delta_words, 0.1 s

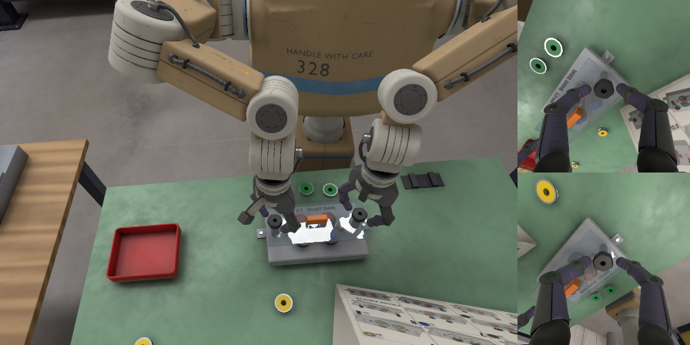R 5 631 311, 0 100 0, -73 0 69, 37, tips 0 -27 146, 0 27 147. L 185 632 322, 0 100 0, 73 1 -68, 38, tips 0 27 146, 0 -27 147. Base. Camera 731, -4 82 56, 100 5 0

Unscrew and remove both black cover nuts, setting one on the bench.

R right 0 cw 27t500500500i500500500 L right 0 cw 28 open 1t500499500i500501500 B500500500
